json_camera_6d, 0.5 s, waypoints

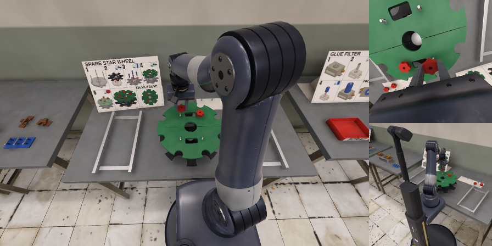R -14 -70 685, 1 58 82, -100 5 -2, 34. Base. Head -3 54. Camera 734, 0 -58 -81
{"arm": {"position": [-0.014, -0.070, 0.685], "rotation": [0.055, 0.814, -0.578, -0.998, 0.050, -0.024], "gripper": 0.034}, "base": [0.000, 0.000, 0.000], "head": [-0.052, 0.951]}

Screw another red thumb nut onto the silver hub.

{"arm": {"position": [-0.021, -0.059, 0.693], "rotation": [0.131, 0.809, -0.573, -0.991, 0.108, -0.075], "gripper": 0.001}, "base": [0.000, 0.000, 0.000], "head": [-0.052, 0.951]}
